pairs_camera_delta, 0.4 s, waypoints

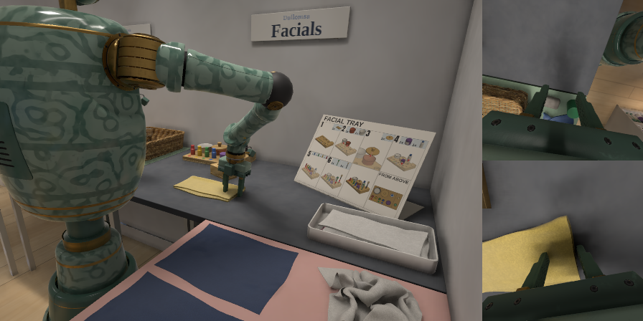R -31 112 1051, -8 93 35, 86 24 -45, 51. L -445 -107 1144, -1 95 32, -50 28 -82, 49. Base. Camera 448, 1 -95 -31

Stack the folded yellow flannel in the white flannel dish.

R: position x=-2 y=+2 z=+2 rotation rx=+0.1 ry=-0.4 rz=+0.1 grip=-7 | L: position x=+0 y=+0 z=+0 | base forward=+0 left=+0 turn_left=+0.0
